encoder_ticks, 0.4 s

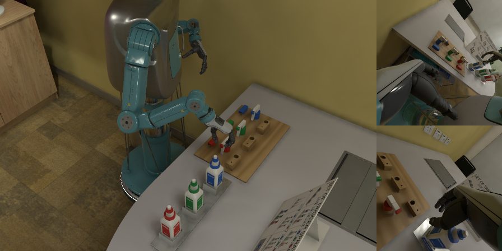R joints -6 28 18 129 27 -85 13, 383 -382 182, 0 1 -100, 99 -16 0, 27, tips 15 26 125, 21 68 126, 4 68 125. L joints -35 12 15 134 76 -82 35, 190 133 183, -32 -92 -22, -80 14 58, 96, tips 15 12 123, 21 -106 124, 4 -106 125. Torso joints 367. Base. Camera 428 -1448 1281, -12 71 -69, 99 16 -1
1974,2370,2249,3518,2352,1083,2200,27,15,26,125,21,68,126,4,68,125,1645,2190,2220,3571,2912,1120,2443,96,15,12,123,21,-106,124,4,-106,125,367,0,0,2048

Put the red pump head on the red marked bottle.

2031,2221,2027,3518,2015,1030,2387,27,15,25,125,21,68,126,4,68,125,1645,2190,2220,3571,2913,1121,2443,96,15,12,123,21,-106,124,4,-106,125,367,0,0,2048
